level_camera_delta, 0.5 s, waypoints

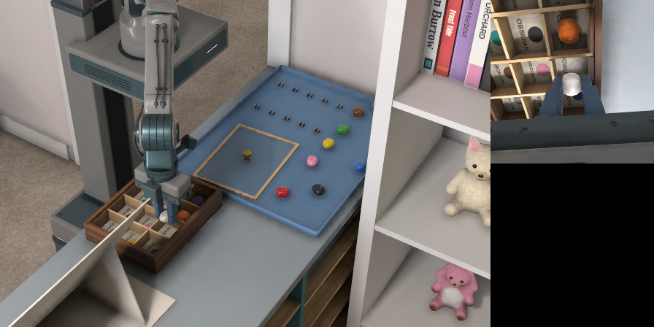R -170 1214 1241, 0 100 0, 84 0 -54, 23. Base. Camera 1291, 0 65 76, 100 0 0

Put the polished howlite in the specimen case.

R500519500500500500497 B500500500
